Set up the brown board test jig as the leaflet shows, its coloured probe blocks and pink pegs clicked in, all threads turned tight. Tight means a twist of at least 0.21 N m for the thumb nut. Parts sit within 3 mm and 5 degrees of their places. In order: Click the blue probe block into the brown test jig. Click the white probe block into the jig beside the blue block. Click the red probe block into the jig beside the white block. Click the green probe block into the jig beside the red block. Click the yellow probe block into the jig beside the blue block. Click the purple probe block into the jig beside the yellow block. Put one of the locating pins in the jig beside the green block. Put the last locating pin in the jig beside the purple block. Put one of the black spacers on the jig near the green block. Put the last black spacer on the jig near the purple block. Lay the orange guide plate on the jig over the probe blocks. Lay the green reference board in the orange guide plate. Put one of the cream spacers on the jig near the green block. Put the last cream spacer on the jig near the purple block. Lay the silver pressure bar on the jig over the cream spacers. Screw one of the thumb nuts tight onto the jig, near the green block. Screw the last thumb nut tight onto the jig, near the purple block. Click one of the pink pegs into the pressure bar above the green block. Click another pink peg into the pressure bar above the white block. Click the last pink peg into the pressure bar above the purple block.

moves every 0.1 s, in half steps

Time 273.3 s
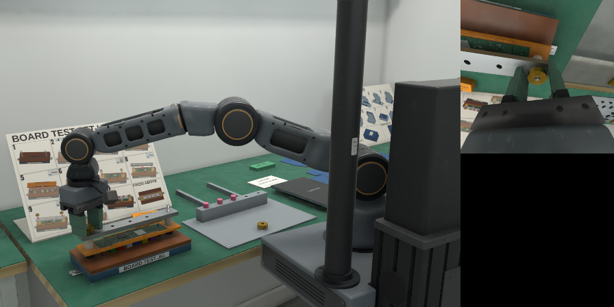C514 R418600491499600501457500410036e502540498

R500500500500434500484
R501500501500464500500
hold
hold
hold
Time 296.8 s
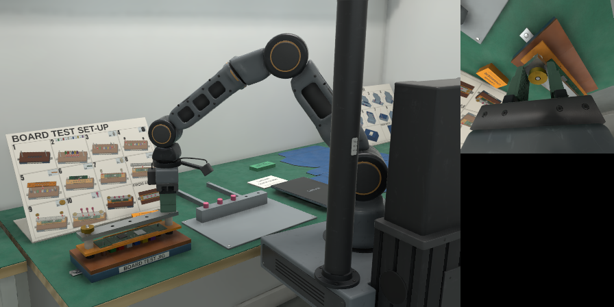C514 R460600523499600500518501402033e531505511

R500500500500420500500
R500500500501402499500
R500500500501394499500
R500500500500390500500
R500500500500390500500
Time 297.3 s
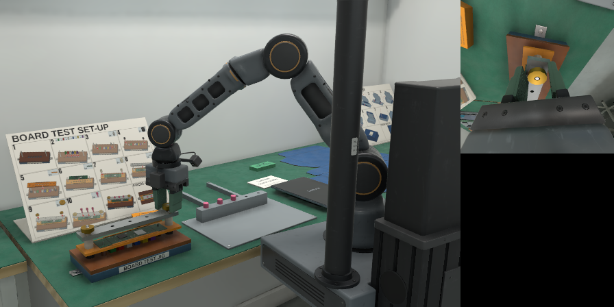C514 R460600523499600500590501457036e531505511

R500500500500392500500
R500500500500390500500
R500500500500390500500
R500500500500392500500
R500500500500392500500
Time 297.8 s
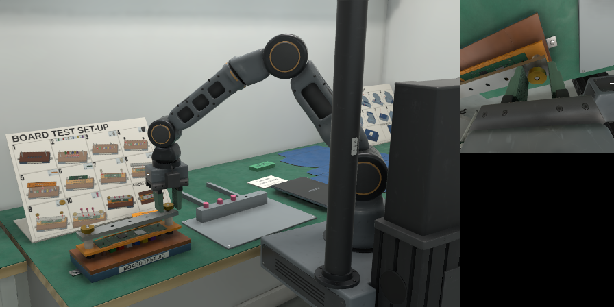C514 R460600523499600500583500556036e531505511

R500500500500390500500
R501500501500392500500
R500500500500390500500
R500498500501390501500
R500500500501392501500
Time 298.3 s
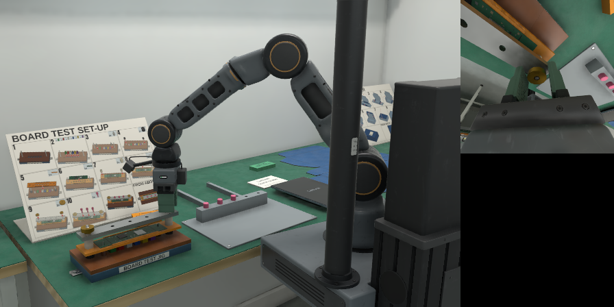C514 R460600523499600500493500600036e531505511

R500500500500392500500
R500500500501390499500
R500500500500392500500
R501500499500390500500
R501500501501392501500
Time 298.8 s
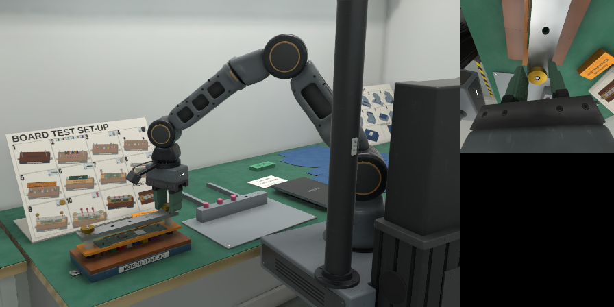C514 R460600523499600500411499545036e531505511

R500500500501392501500
R500500500500392500500
R500500500500390500500
R500498500500390500500
R500498500501392501500
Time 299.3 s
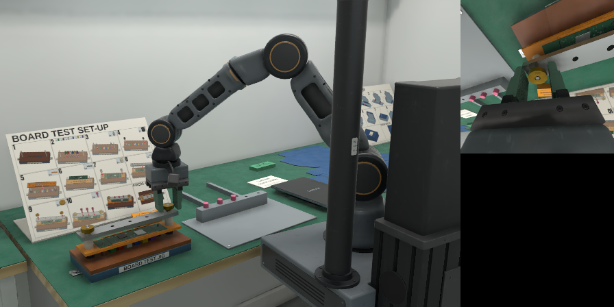C514 R460600523499600500416499446036e531505511

R500500500501394501500
R501500501500410500500
R501500501500434500484
R500500500500464500500
hold
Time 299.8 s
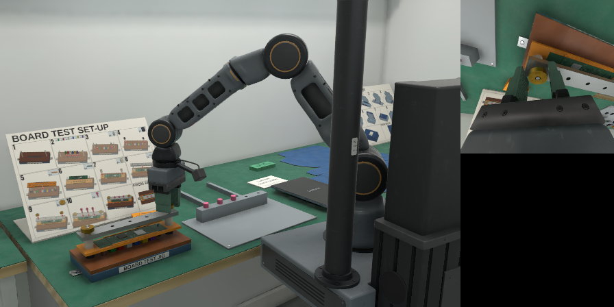C514 R460600523499600500463500407036e531505511

hold
hold
hold
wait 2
R501500501500526500500
R501500501500554500500
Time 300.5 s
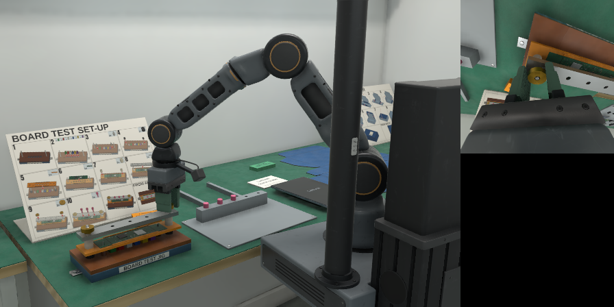C514 R460600523499600500455500410029e531505511

R501500501500580500500
R501500501500598500500
R501500501500608500500
R501500501499610499500
R501500501499610499500
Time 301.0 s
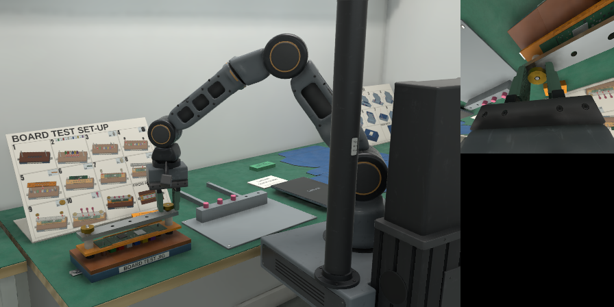C514 R460600523499600500402499480029e531505511

R501500501500610500500
R501500501500608500500
R500500500500610500500
R500500500500608500500
R500500500500610500500
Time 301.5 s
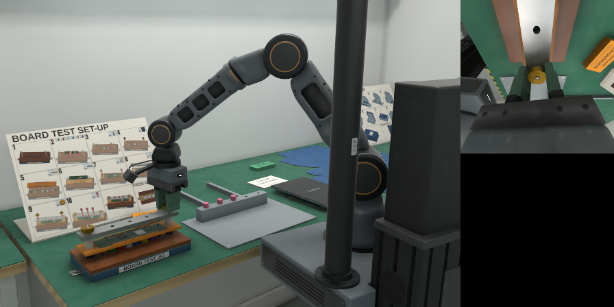C514 R460600523499600501433499574027e531505511

R500500500500608500500
R500500500499610501500
R501500501499610501500
R501500501499610499500
R501500501499610499500
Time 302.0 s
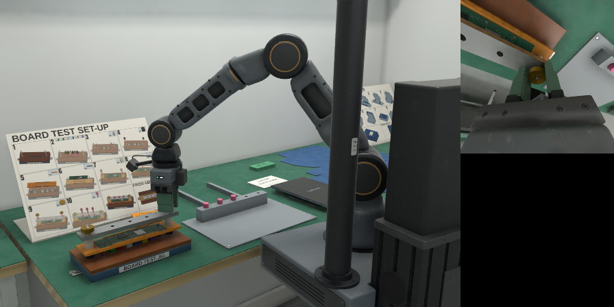C514 R460600523499600501530500595027e531505511

R501500501499608501500
R501500501499608501500
R501500501499608501500
R501500501499610501500
R501500501499610501500
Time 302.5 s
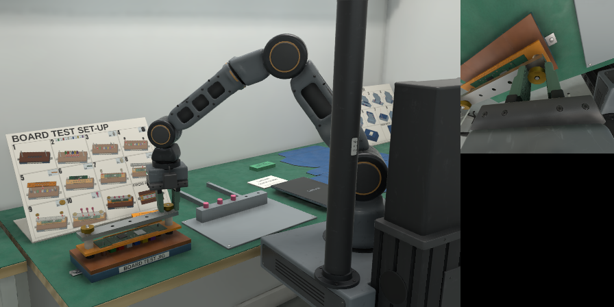C514 R460600523499600501598500522027e531505511

R501500501499608501500
R501500501499610501500
R501500501500610500500
R501500501500610500500
R501500501500610500500
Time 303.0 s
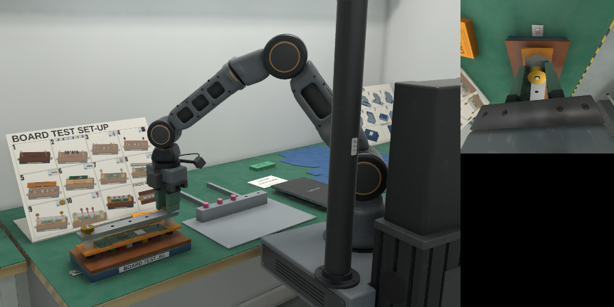C514 R460600523499600501569501427027e531505511

R501500501500606500500
R501500501499588501500
R501500501500566500510
R501500501500536500506
hold
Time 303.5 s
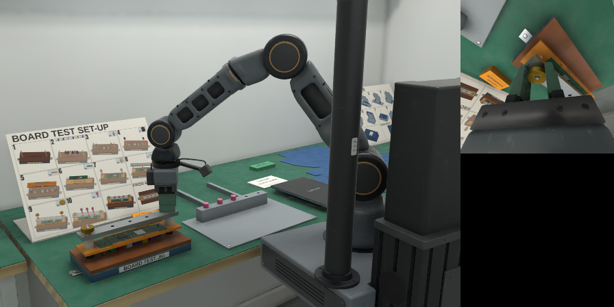C514 R460600523499600501504501400032e531506511

R501500501500502500500
R500500500500496500500
R500500500500474500503
R500500500500448500500
R500500500500422500500
